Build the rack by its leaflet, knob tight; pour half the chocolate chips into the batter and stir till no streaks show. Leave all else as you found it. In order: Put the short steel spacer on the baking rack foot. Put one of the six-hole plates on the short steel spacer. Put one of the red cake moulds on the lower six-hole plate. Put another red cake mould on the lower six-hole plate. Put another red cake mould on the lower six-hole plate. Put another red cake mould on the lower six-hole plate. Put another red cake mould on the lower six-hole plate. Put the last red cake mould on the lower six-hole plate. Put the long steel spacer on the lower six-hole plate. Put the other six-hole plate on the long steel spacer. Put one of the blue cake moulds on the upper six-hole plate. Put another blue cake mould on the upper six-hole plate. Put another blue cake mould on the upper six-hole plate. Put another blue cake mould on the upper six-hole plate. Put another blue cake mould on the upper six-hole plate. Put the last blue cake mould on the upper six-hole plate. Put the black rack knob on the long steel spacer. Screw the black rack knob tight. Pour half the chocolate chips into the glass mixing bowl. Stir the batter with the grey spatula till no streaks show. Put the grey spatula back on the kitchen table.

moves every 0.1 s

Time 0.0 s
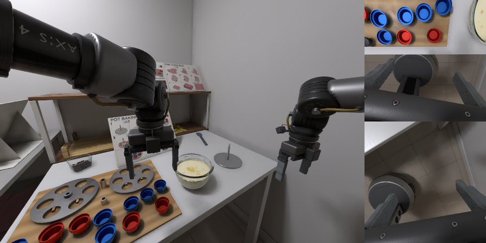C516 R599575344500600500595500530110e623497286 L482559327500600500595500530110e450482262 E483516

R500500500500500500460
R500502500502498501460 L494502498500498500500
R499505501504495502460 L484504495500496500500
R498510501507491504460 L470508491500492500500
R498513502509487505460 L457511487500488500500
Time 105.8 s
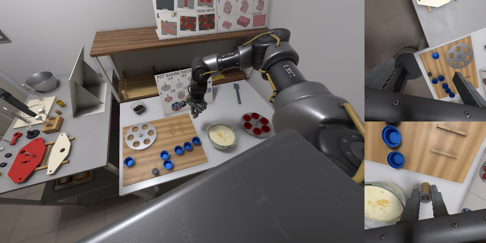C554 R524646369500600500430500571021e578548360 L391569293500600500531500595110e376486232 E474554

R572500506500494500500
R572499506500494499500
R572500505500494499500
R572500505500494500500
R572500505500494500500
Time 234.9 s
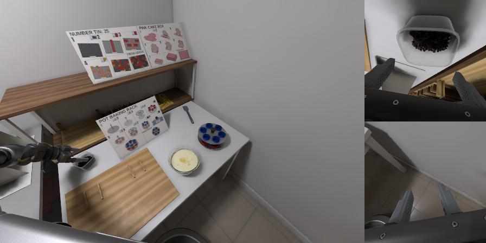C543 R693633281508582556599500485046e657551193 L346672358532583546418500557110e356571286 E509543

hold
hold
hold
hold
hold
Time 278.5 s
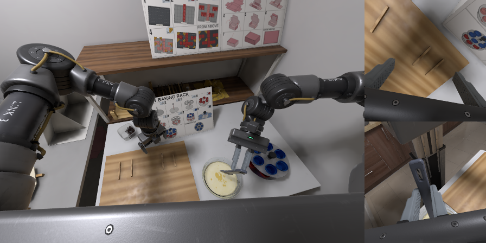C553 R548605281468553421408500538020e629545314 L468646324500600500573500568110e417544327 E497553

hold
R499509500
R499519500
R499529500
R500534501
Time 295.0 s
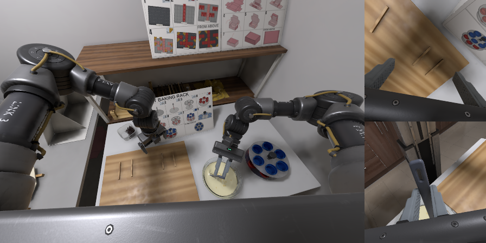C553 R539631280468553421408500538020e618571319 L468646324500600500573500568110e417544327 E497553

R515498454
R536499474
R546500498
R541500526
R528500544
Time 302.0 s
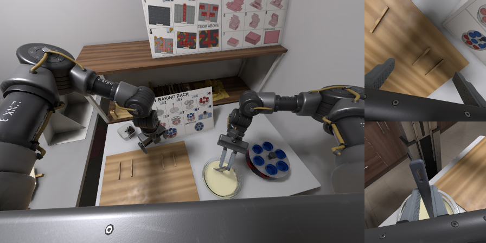C553 R544631290468552421408500538020e620566319 L468646324500600500573500568110e417544327 E497553

R486499496
hold
R500500500
hold
hold
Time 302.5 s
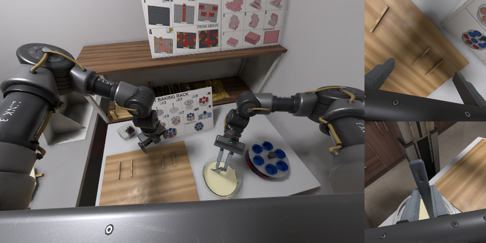C553 R542631289467552421408500539020e618568320 L468646324500600500573500568110e416544327 E497553

hold
R491500479
R486500459
R497500447
R516498455
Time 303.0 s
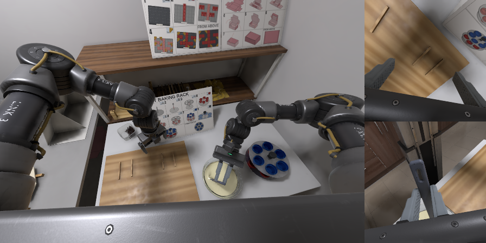C553 R540631275467553422408500538020e620572317 L468646324500600500573500568110e417544327 E497553

R535499474
R545500498e532484478
R541500525
R529500545
R504500551
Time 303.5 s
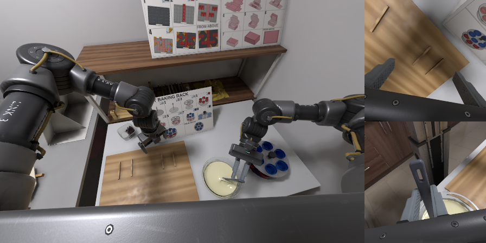C553 R556631282466552421408500539020e631567310 L468645324500600500573500568110e416544328 E497553

R483500546
R463500526
R455500502
R459500474
R472499456e497517497
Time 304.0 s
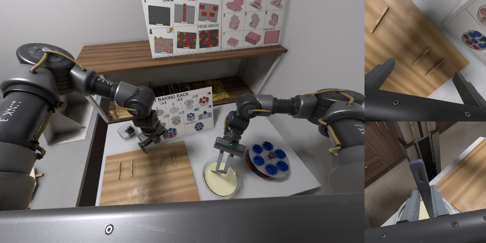C553 R540631285468553421408500538020e619570319 L468646324500600500573500568110e417544327 E497553

R495499449
R516499455
R535500475
R545499498
R542499525
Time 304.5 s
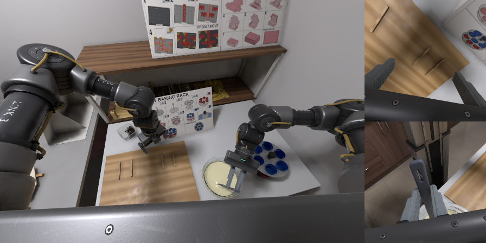C553 R552631273467552422408499539020e629571310 L468646324500600500573500568110e416545328 E497553

R528500543
R505500551
R483500546e469489530
R464500526e466497528
R454500503e470506521
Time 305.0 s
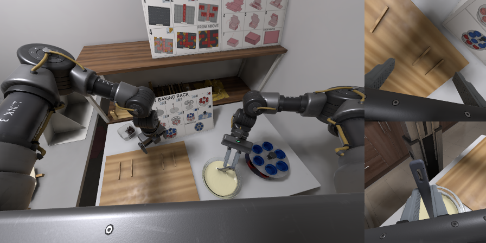C553 R548631290467552421408500538020e623566317 L468646324500600500573500568110e417544327 E497553

R459500474
R471499456
R495499448
R516499454
R536499475
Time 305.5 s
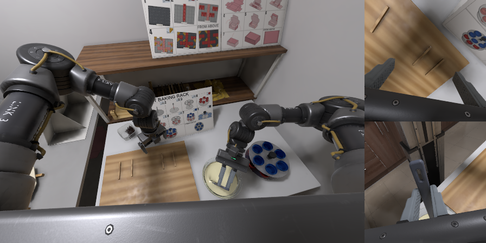C553 R543631272467553422408500539020e623573315 L468646324500600500573500568110e417544327 E497553

R544500498
R535500523
R518500538e497484508
R495500535
R480499520
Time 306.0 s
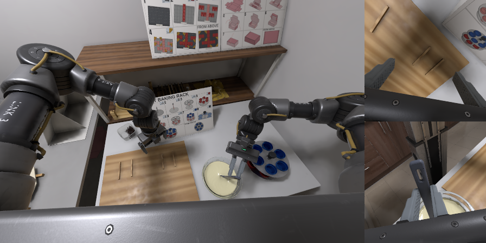C553 R552631283467552421408500539020e628567312 L468646324500600500573500568110e416544327 E497553

R481495506
R491491500
R498489497
R500488497
R499488498
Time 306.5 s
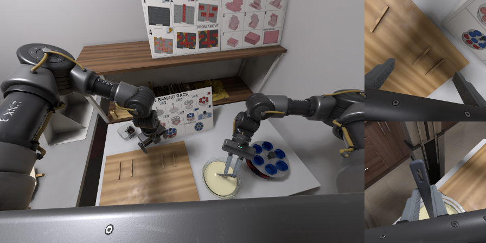C553 R548626283467552421408500539020e626567315 L468646324500600500573500568110e416544328 E497553

R498488498
R498488497
R499487497
R499488497
R499488498
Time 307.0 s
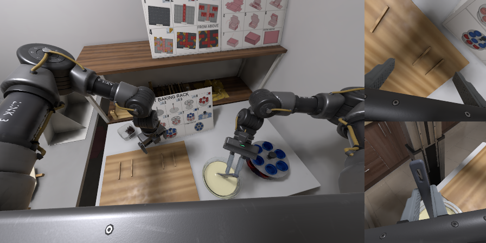C553 R548621282467552421408500539020e627564314 L468646324500600500573500568110e416544328 E497553

R499487498
R499485498
R499479498
R500472499
R500470500
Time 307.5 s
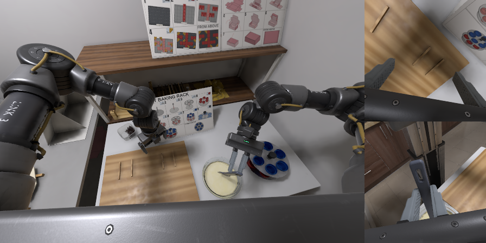C553 R548611281467553422408500539020e629560313 L468646324500600500573500568110e416544327 E497553

R500473500
R500483500
hold
hold
hold
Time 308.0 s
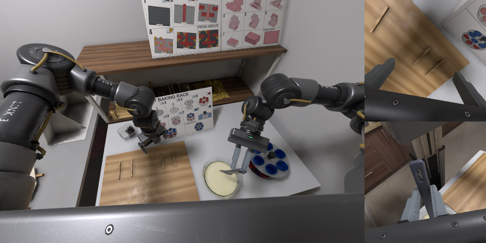C553 R548605281467552421408500539020e630556312 L468646324500600500573500568110e417544327 E497553

R506503509503499499500
R513506520507499497500e499486501
R522510535512498496500e498474502
R529513543515497495500e497461503
R534516549517497494500e494455502
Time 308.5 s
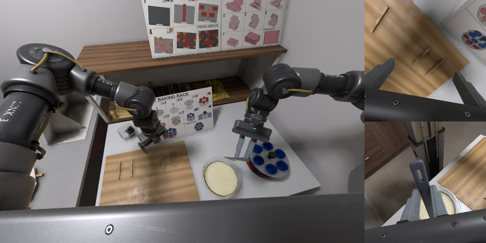C553 R557609295472565430407499536020e630548313 L468646324500600500573500568110e416544327 E497553

R535517551518497493500e490453503
R535518551519497492500e491462502
R534519551519496492500e492475503
R534523550519496492500e496489502
R533524550519497493500e496496502
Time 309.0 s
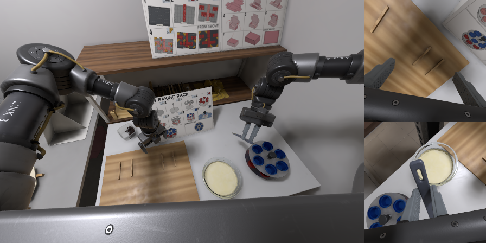C553 R573619319484586452405499531020e627533314 L468646324500600500573500568110e417544327 E497553

R533527550519497493500e499499501
R532528549518497494500
R531530547517497495500
R530532546516497496500
R529534545515498496500
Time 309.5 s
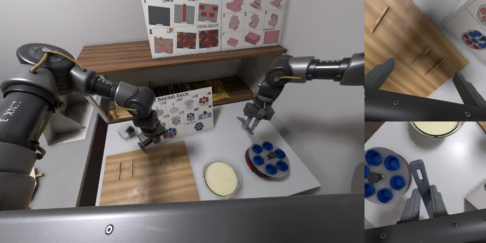C553 R588633342492597476403499526020e626535315 L468646324500600500573500568110e417544327 E497553

R528536544515498496500
R527538542515498496500
R526539541515498496500
R526540540515498496500
R525541539515498497500
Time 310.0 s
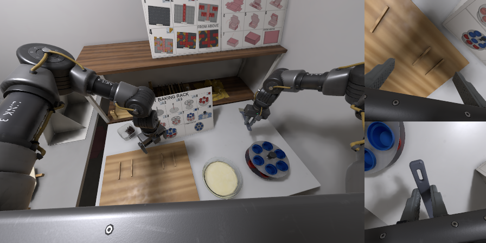C553 R601651362499600499403499523020e625546317 L468646324500600500573500568110e417544327 E497553

R525542539514497497500e498536501
R525542539514498497500
R524542539515498496500
R524542539515498496500
R521540535514498497500
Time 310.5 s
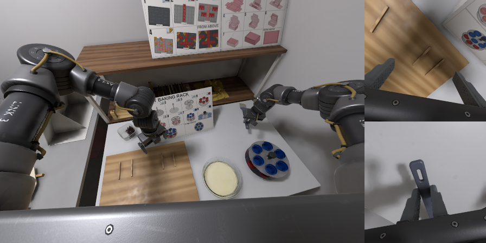C553 R613671381504598521402500519020e621563319 L468646324500600500573500568110e416545327 E497553

R518537529511498498500
R511535517508499498500
R504532508
R500525501
R499516500
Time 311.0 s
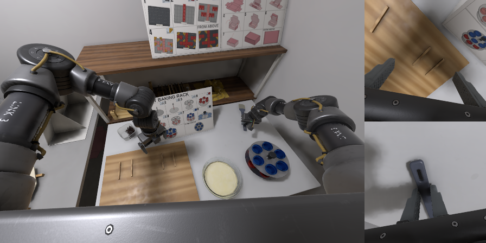C553 R617686387505596529402500517020e614578319 L468646324500600500573500568110e416545327 E497553

R499508500
hold
hold
hold
R499500499500500500540
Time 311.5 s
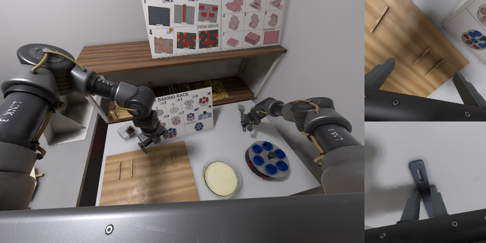C553 R617687387505595530402500517020e613580319 L468646324500600500573500568110e417545327 E497553

R499500499499500500540
R500500500499500500540
R500500500500500500540
R500500500500500500540
R500500500500500500540
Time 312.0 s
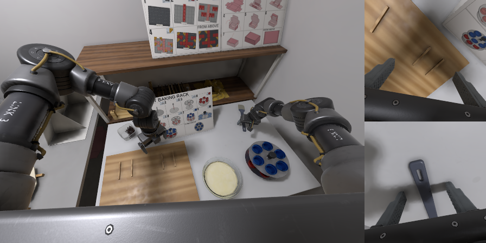C553 R616687387505596529402500517082e612580320 L468646324500600500573500568110e417545327 E497553

R500500500500500500535
hold
hold
hold
R500493499
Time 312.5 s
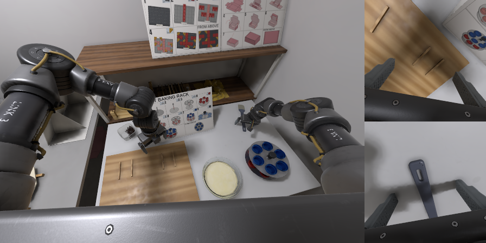C553 R616688387505596529402500517110e612580320 L468646324500600500573500568110e417545327 E497553

R499482499
R495467494
R489457484
R484451475e538461483
R480450471
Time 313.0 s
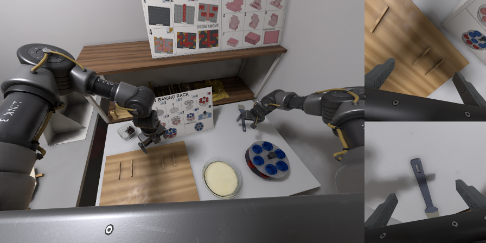C553 R612669381505595530402500518110e624566316 L468646324500600500573500568110e417544327 E497553

R481456473
R484466478
R490479485
R495490493
hold
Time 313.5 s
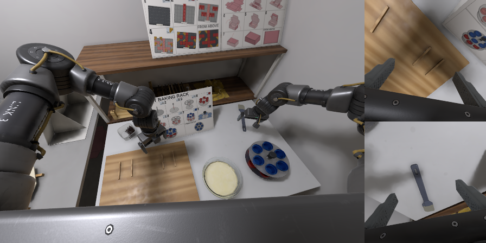C553 R607657373505595529402500518110e633556311 L468645324500600500573500568110e417544327 E497553

hold
hold
hold
hold
hold
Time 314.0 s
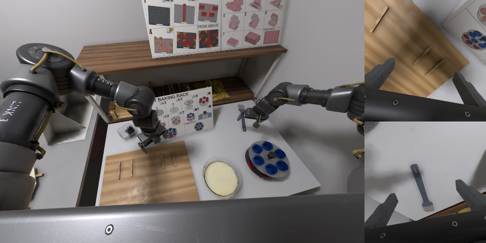C553 R607657373505596529402500518110e632556311 L468645324500600500573500568110e417544327 E497553

hold
hold
hold
hold
hold
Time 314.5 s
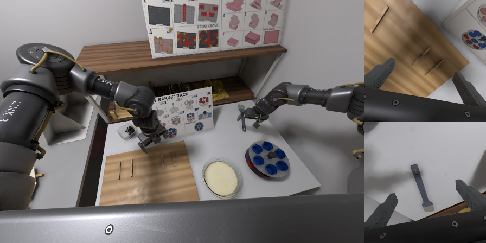C553 R607657373505596529402500518110e632556311 L468645324500600500573500568110e416544327 E497553

hold
hold
hold
hold
hold
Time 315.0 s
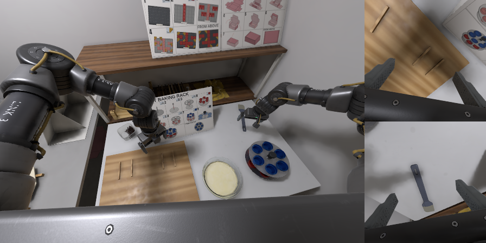C553 R607657373505596529402500518110e632556311 L468645324500600500573500568110e416544327 E497553

done
